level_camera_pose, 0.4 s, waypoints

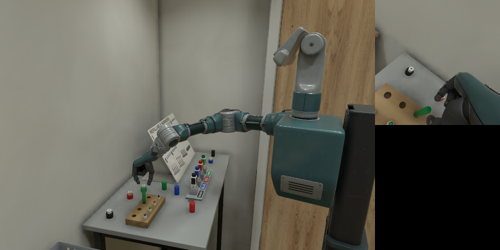R -174 493 951, 1 100 -1, -97 1 24, 17, tips 15 24 125, 15 69 126, 6 43 74, -10 40 66, -22 39 59. Base. Camera 617, 0 26 97, 100 -1 0
R456623488501600499403501524017t500500500i500500500m500500500r500500500l500500500 B500500500

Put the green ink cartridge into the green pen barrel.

R456631488500600499403501524017i499500500l501501499
